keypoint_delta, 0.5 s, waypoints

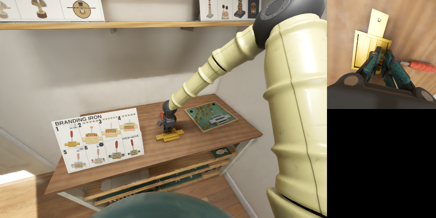R 31 619 512, -3 99 11, -29 -12 95, 12. Base. Camera 665, 0 64 77, 100 0 0

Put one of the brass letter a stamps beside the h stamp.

R497504517505498485512505463 B500500500
